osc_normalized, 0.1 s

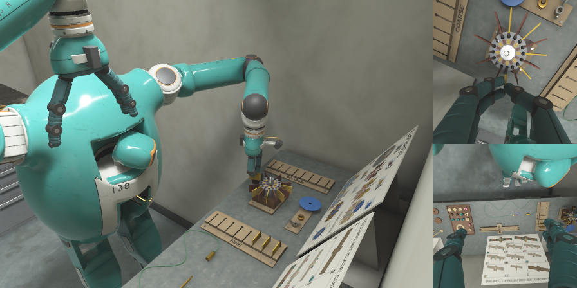R 270 -140 436, 0 1 -100, 0 100 1, 126, tips 0 -75 146, 12 74 147, -12 74 147. L 332 310 106, -5 11 -99, 35 -93 -11, 0, tips 0 7 144, 12 -6 146, -12 -6 146. Base. Camera 742 -399 660, -54 69 -48, 79 61 -2

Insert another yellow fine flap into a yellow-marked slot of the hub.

[0.000, 0.000, 0.000, 0.000, 0.000, 0.000, -1.00, 0.000, 0.000, 0.000, 0.000, 0.000, 0.000, 0.000, 0.000, 0.000, 0.002, 0.002, -0.013, 0.000, 0.000, 0.000, 1.00, 0.000, 0.000, 0.000, 0.000, 0.000, 0.000, 0.000, 0.000, 0.000, 0.000, 0.000, 0.000]
